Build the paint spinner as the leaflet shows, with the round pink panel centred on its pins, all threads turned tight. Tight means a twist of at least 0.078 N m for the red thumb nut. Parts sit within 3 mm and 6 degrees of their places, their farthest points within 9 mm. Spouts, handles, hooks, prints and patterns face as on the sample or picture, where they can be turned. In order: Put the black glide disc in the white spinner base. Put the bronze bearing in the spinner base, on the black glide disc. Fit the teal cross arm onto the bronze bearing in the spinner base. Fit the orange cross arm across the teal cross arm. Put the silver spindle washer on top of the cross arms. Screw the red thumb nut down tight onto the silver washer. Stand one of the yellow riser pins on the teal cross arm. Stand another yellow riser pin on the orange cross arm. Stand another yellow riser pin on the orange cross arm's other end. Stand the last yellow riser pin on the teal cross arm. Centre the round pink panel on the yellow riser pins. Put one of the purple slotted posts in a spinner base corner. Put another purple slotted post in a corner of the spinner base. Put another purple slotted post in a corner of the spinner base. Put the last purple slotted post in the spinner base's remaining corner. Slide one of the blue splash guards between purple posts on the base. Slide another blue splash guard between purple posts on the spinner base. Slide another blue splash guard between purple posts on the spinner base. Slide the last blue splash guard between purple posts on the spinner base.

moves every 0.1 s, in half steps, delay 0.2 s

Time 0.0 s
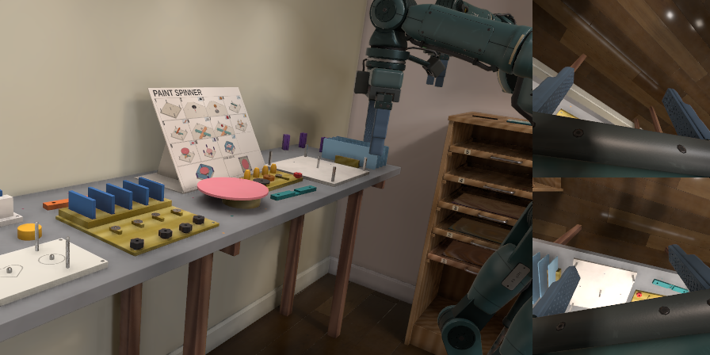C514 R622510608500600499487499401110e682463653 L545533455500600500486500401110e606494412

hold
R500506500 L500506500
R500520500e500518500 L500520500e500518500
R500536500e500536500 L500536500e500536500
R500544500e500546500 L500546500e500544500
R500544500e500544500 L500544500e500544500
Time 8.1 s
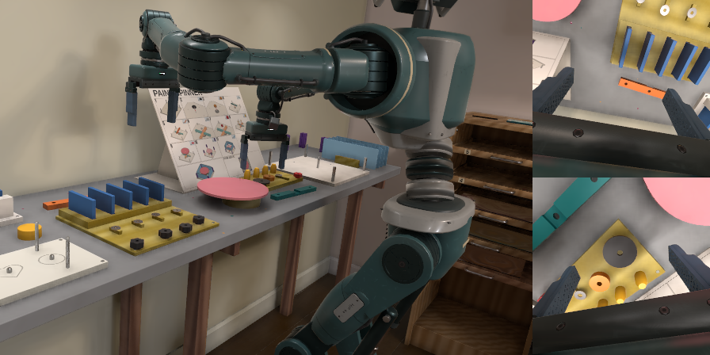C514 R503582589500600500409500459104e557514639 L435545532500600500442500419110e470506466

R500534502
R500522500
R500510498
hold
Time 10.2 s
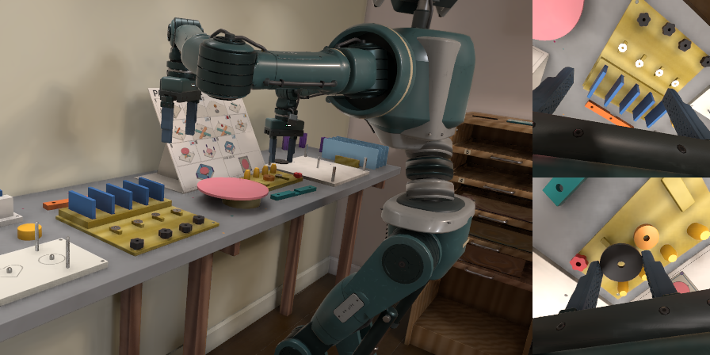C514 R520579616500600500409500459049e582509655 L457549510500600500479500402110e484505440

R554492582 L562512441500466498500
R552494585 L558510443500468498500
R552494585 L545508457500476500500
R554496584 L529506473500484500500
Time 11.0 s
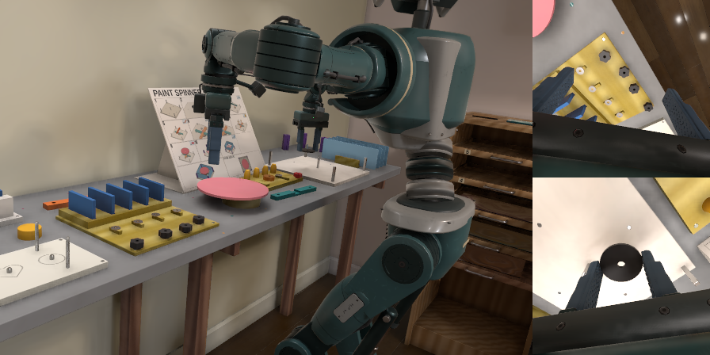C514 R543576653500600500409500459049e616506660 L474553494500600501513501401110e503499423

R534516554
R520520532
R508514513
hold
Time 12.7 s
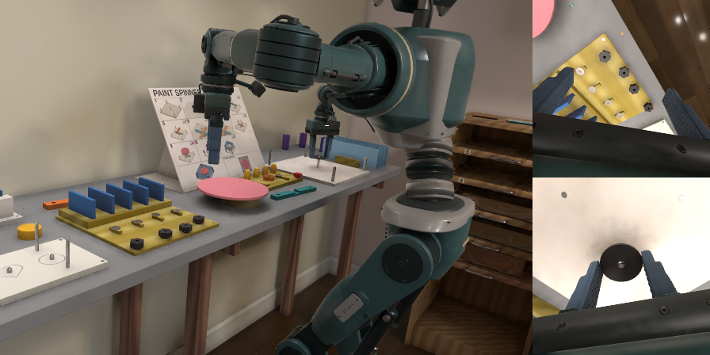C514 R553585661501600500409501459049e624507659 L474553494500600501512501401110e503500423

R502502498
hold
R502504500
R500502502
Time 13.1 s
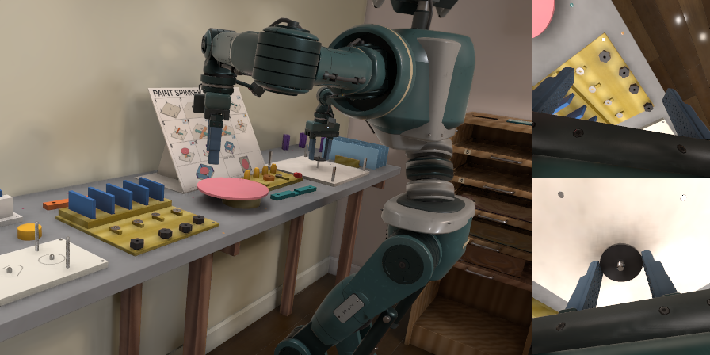C514 R553585661501600500409501459049e624507659 L474553494500600501512501401110e503500423

R500502502
hold
hold
hold
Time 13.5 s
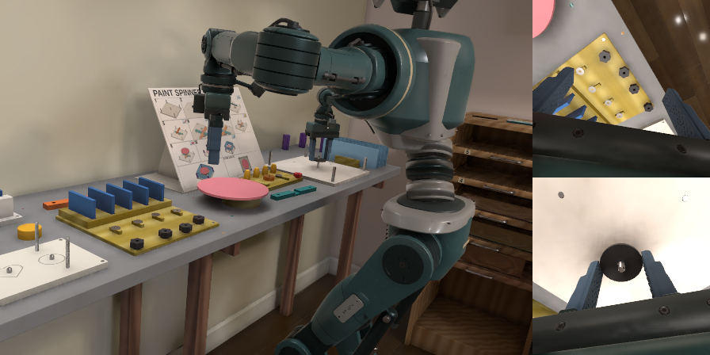C514 R553586661501600500409501459049e624507659 L474553494500600501512501401110e503500423

R500516500
R500530500
R500532500
R500526500
R500514500
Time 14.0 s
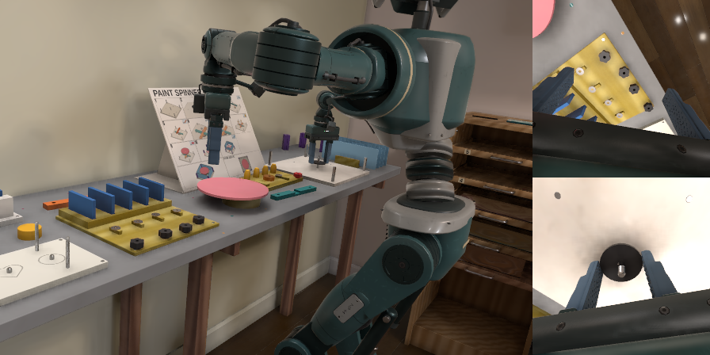C514 R553590661501600500409501459049e623509659 L474553494500600501512501401110e503500423

R500504500
hold
hold
R500500500500500498511
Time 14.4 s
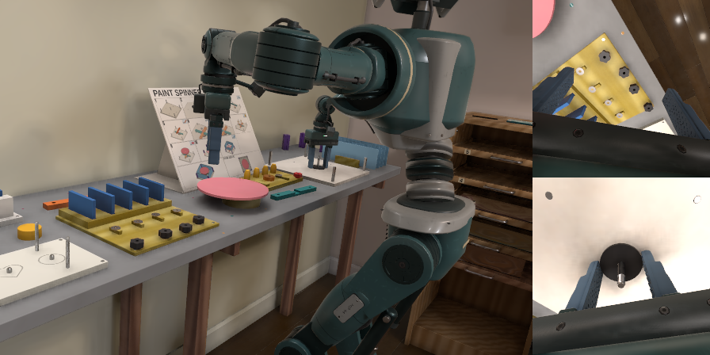C514 R553592661500600500409501459049e622509659 L474553494500600501512501401110e503500423

hold
R500500500500500500500
R498498500
R500484500
R498464496
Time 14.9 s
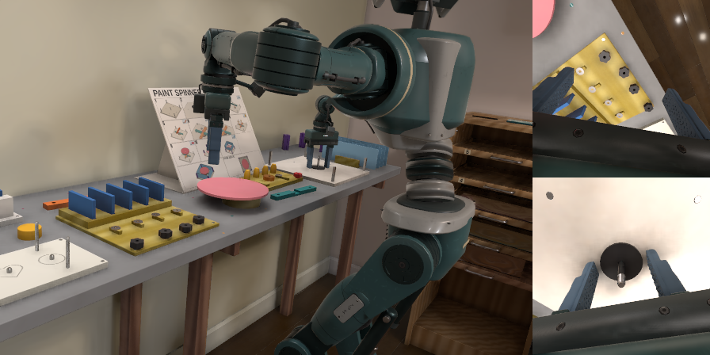C514 R553592661501600500409501459060e622509659 L474553494500600501512501401110e503500423

R484444482
R470432463
R457440444
R448454433
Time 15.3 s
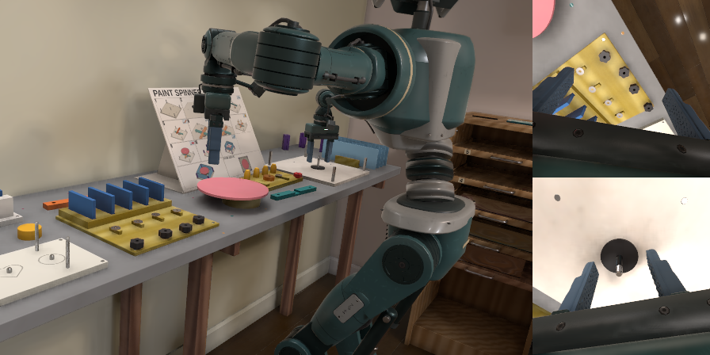C514 R551583658501600500409501459060e622507660 L474553494500600501513501401110e503500423

R441466428e434490505
R441474424e426486502
R441482422
R439488422
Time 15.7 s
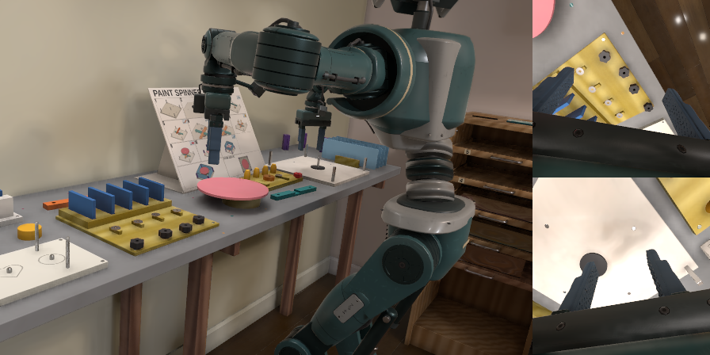C514 R539573643501600500409501459060e608504661 L474553494500600500512500401110e503500423

R439494420
R439500422
R439506422500498502500
R439512422
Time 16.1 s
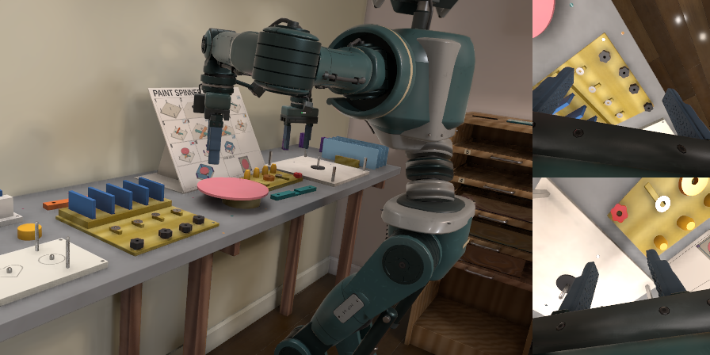C514 R526571626501600501409501459060e589505658 L474553494500600500512501401110e503500423

R443522424
R448532431
R465536456
R483534478
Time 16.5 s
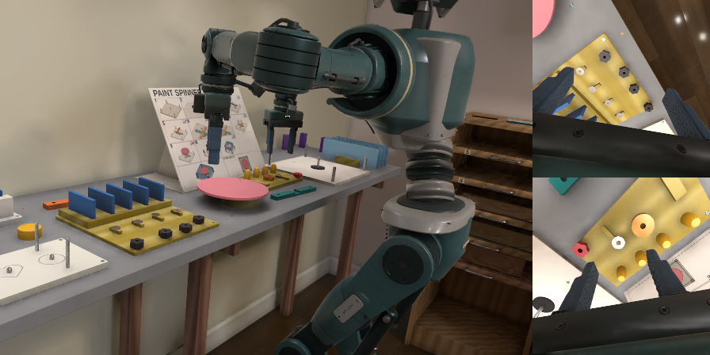C514 R513575610501600501409501458060e571508650 L474553494500600501512501401110e503500423

R493520493
hold
R500500500
hold
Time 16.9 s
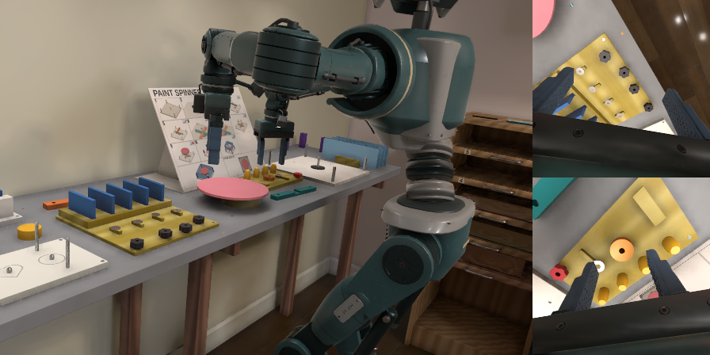C514 R509580605500600501409501458060e568511648 L474553494500600501512501401110e503500423

R500502500500500500481
R500514502
R500528502
R500540500
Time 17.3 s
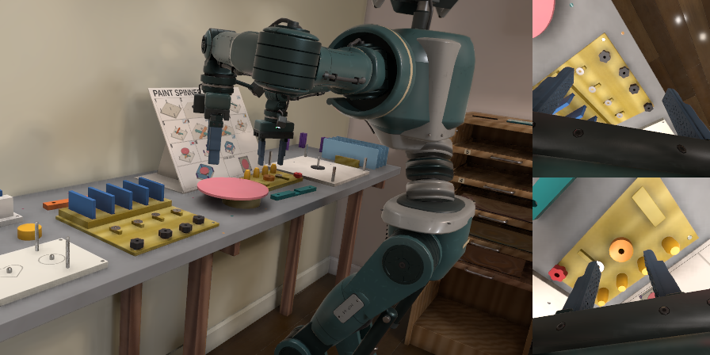C514 R509582605500600501409501458045e568512648 L474553494500600501512501401110e503500423

R500544500
R500536500
R500524500e500508498
R500512498e498500498
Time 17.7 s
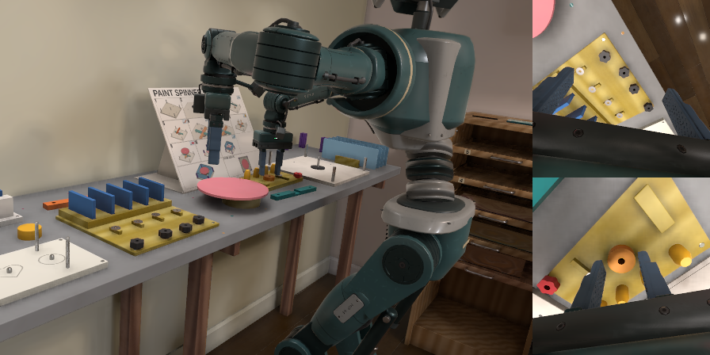C514 R509590606500600501409501458041e568516647 L474553494500600501512501401110e503500423

R500504498e500500500
R500500500e502498502
hold
R500500500500500500483
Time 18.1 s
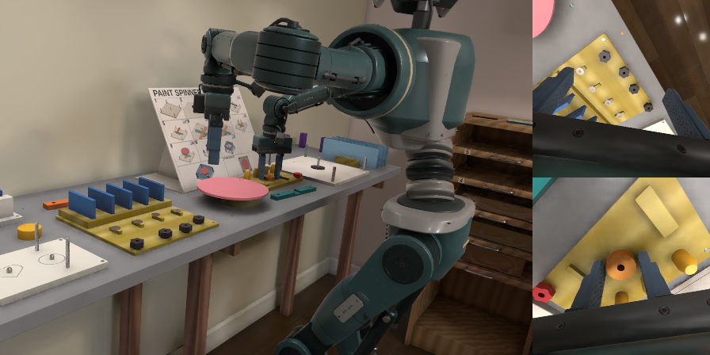C514 R509592605500600501409501458041e567516647 L474553494500600501512501401110e503500423

R500500500
hold
hold
hold
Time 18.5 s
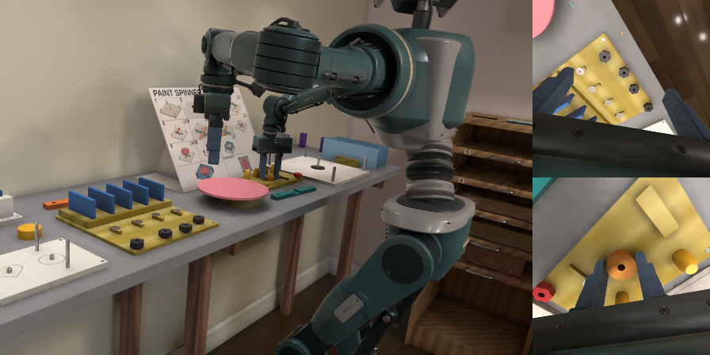C514 R509592605500600501409501458034e567516647 L474553494500600501512501401110e503500423

hold
R502480504
R507460509
R526448531
R545446555
R556456570
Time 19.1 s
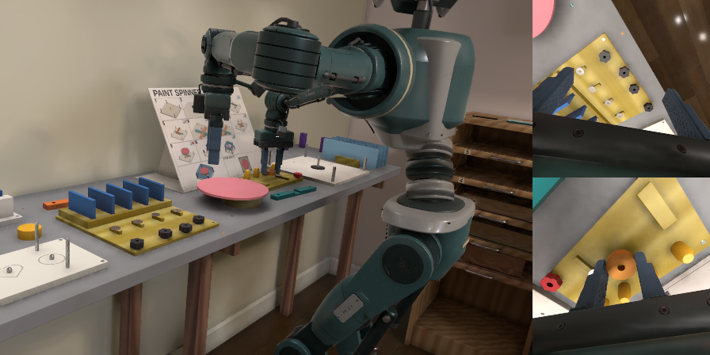C514 R512585608500600501409501458034e571512650 L474553494500600501512501401110e503500423

R563470577
R566482581
R564486583
R564490583
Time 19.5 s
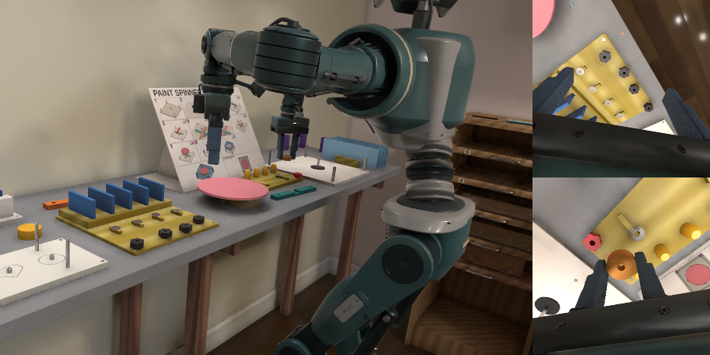C514 R525577625500600501409500458034e590507658 L474553494500600501512501401110e503500423

R566494583e588488510
R566496583e585488504
R564498583e580494499
R564504583e578496495
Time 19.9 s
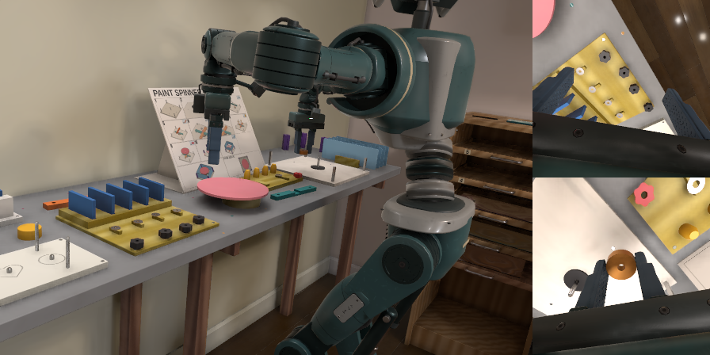C514 R539576643500600500409500458034e610505661 L474553494500600501512501401110e503500423

R561508580
R543514558
R524520532
R510514513
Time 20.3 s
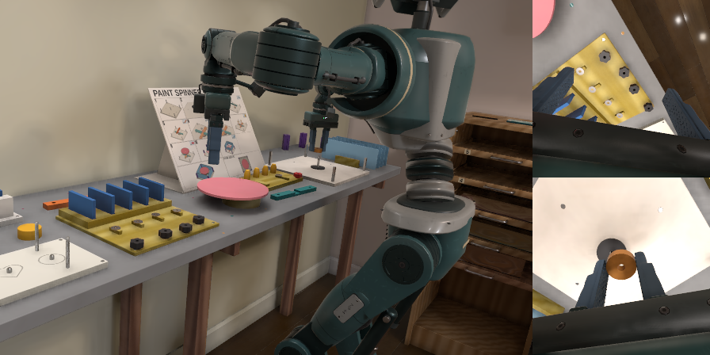C514 R552577659500600500409500458034e625505659 L474553494500600501513501401110e503500423

R502504504
hold
hold
R498506500
R498514500
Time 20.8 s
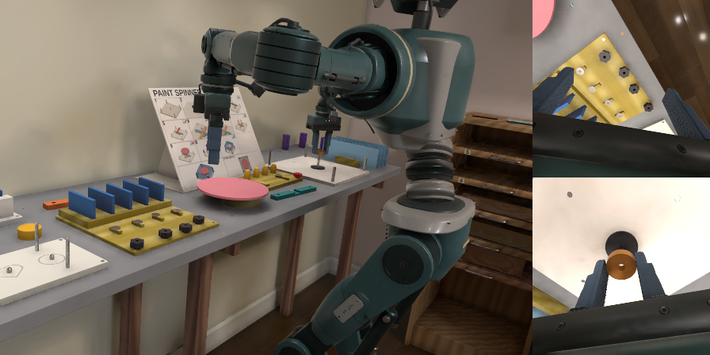C514 R553579661500600501409501458034e626505659 L474553494500600501512501401110e503500423

R500520500502500500500
R500522500
R500516500
R498508500
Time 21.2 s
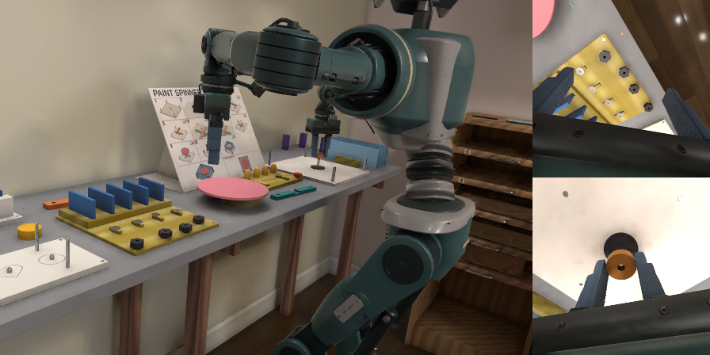C514 R553583661501600501409501458034e624507659 L474553494500600501512501401110e503500423

R500504498
hold
R502504500
hold
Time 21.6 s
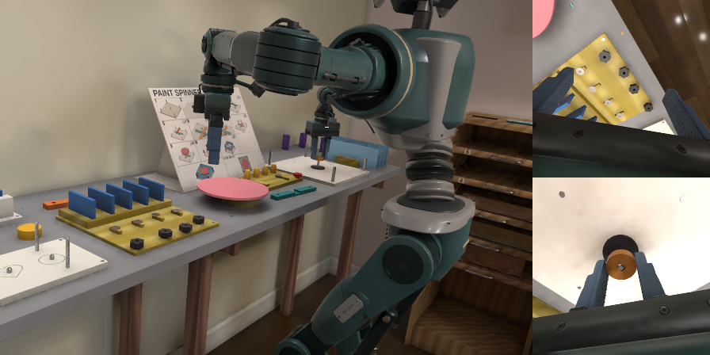C514 R553584661500600502409501458034e624507659 L474553494500600501512501401110e503500423

R502504502
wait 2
R502502502
R502498500
R500498500
R498500500
R500502500
R502502500
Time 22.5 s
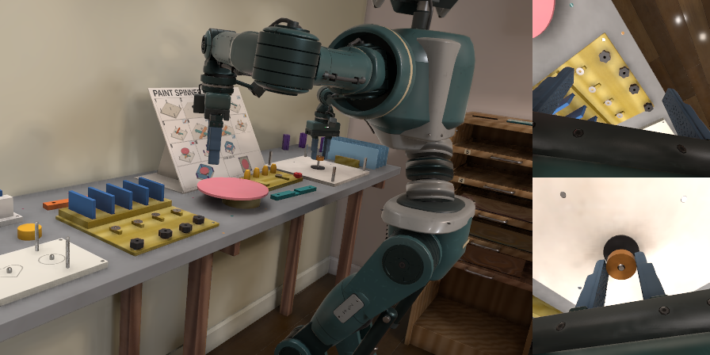C514 R553584661500600501409501458034e624507659 L474553494500600501512501401110e503500423

hold
R502504502
R498502502
hold
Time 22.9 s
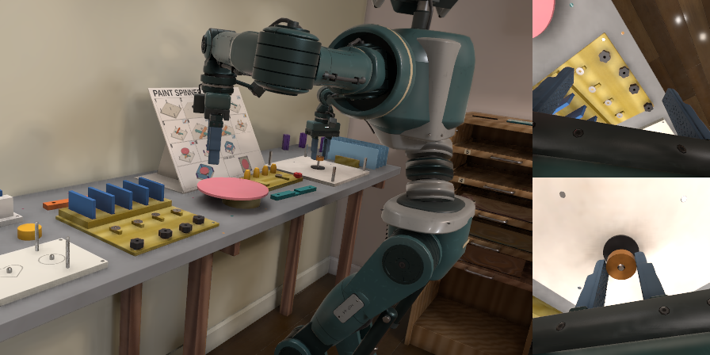C514 R553585661500600501409501458034e624507659 L474553494500600501512501401110e503500423

R498500500
hold
hold
R500514500
R500528500
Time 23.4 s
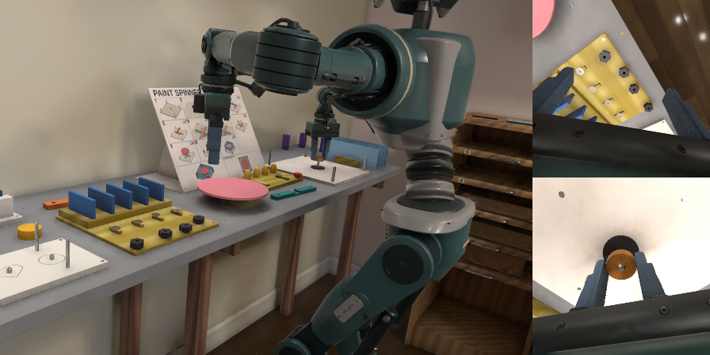C514 R553585661501600501409501458034e624507659 L474553494500600501512501401110e503500423

R500528500 L500500500
R500520500
R500510500
hold
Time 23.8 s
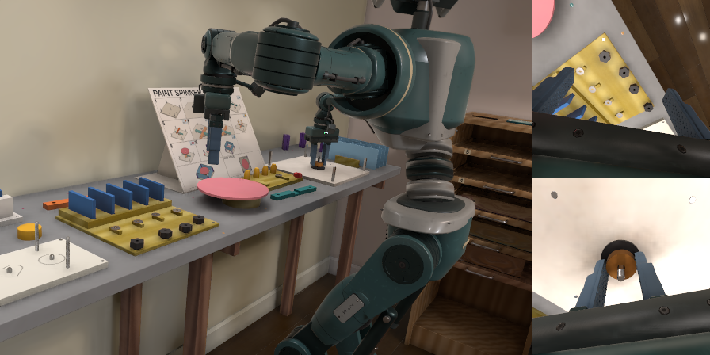C514 R553590661501600501409501458034e623509659 L474553494500600501512501401110e503500423

R500500500
hold
R500500500500500500511
hold
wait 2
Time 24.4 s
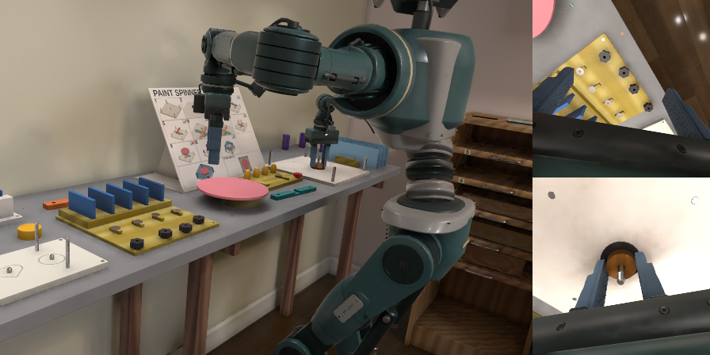C514 R553591661500600501409501458039e623509659 L474553494500600501512501401110e503500423

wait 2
R500498498
R500484496
R497468490500506500500
R488466463500518500500
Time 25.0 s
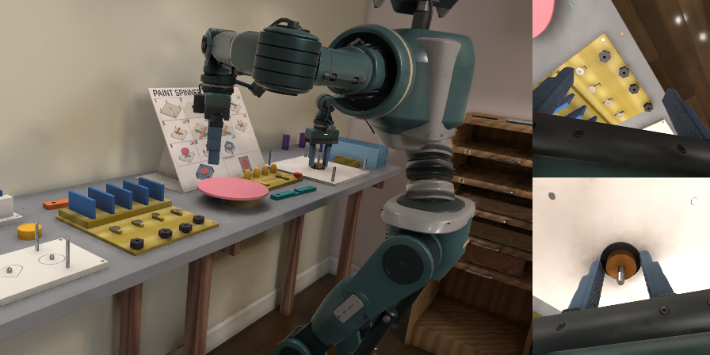C514 R553590660501600501409501458045e623509659 L474553494500600501512501401110e503500423

R478474432500528500500
R472484417500534500500e466494506
R472490417500536500500
R472494417500536500500
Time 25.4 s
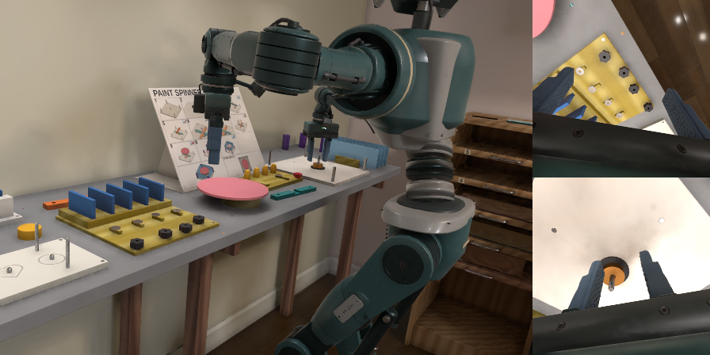C514 R549584648500600501403501476045e619507660 L474553494500600501513501401110e503500423

R472496415500536500500
R472498415498536500500
R474498416498536500500
R472498417500536502500
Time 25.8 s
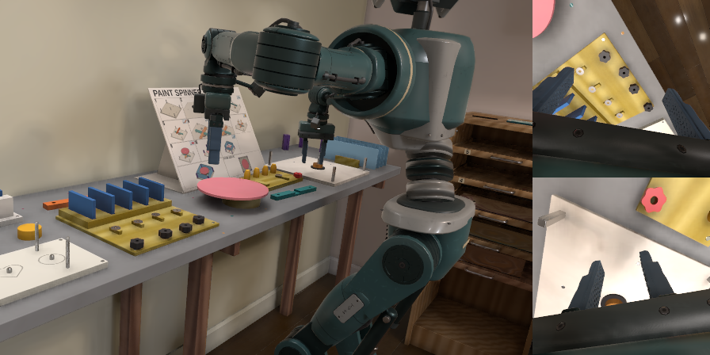C514 R543583629501600501400501503045e608509660 L474553494500600501512501401110e503500423

R472500415500536502500
R472502415500538500500e424514485
R472502415498538500500e421512479
R472502417498536500500
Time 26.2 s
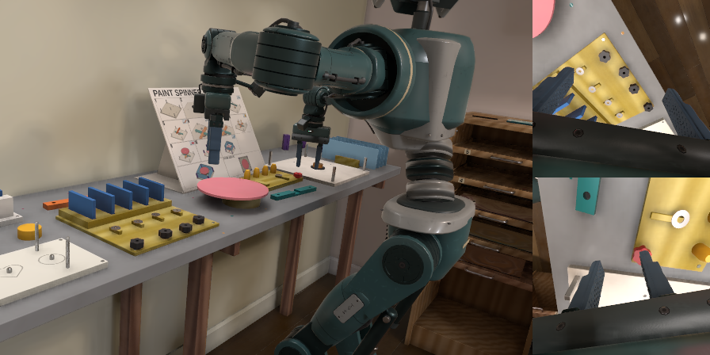C514 R537582611501600501405500530045e592512658 L474553494500600501512501401110e503500423

R474502416500536500500
R472500417500536502500
R473502419498534502500
R481502436498528500500
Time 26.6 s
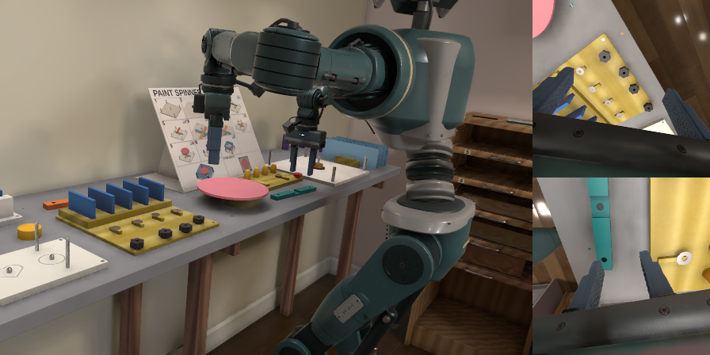C514 R531583592501600501416500554045e575516651 L474553494500600500512501401110e503500423

R487502457500518500500
R494500481500510500500
R497500494
hold
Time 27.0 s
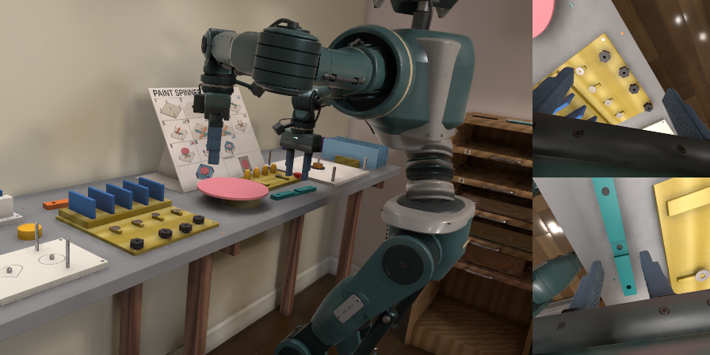C514 R528583582501600501425500566045e566519645 L474553494500600501512501401110e503500423

hold
R500516500500500502489
R502532500
R502542500
R500544500
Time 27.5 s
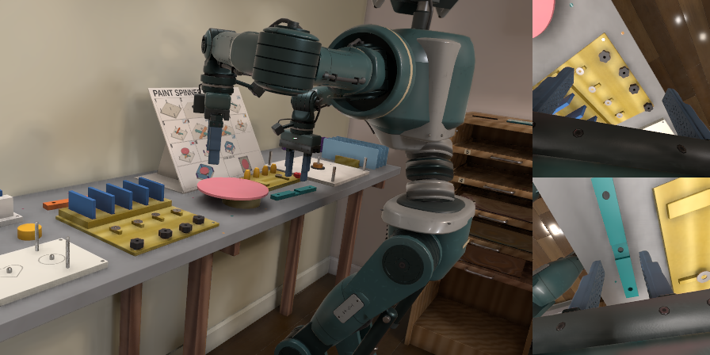C514 R528586582500600501425500567035e567521645 L474553494500600501512501401110e503500423

R500536500
R500524500
R500512500
R500504500
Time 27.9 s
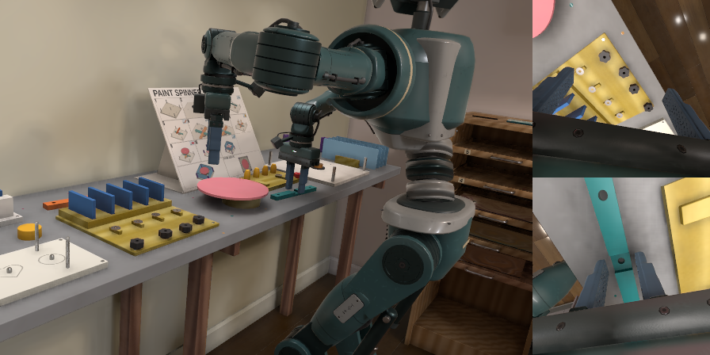C514 R528594582500600501425499566034e567525644 L474553494500600501512501401110e503500423

hold
hold
R500500500500498500478
hold
R500498500500500500500
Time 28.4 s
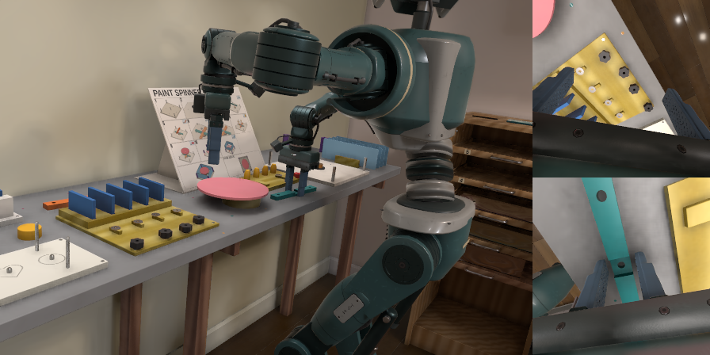C514 R528595582500600501425500566033e567525644 L474553494500600501512501401110e503500423

hold
hold
hold
R501482506
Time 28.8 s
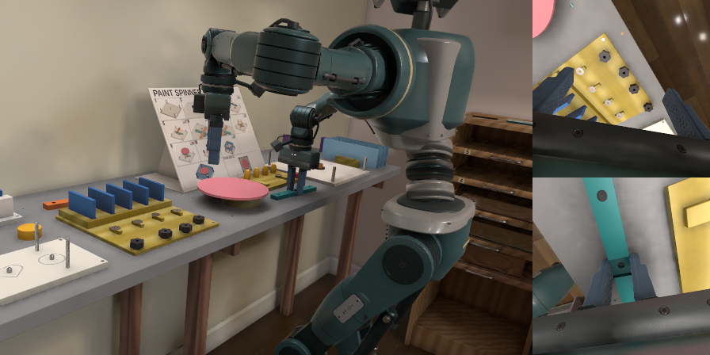C514 R528595582500600500425500566022e567525644 L474553494500600501512501401110e503500423

R504464516
R513452543500498500500
R522450570500496500500
R528458587500496500500
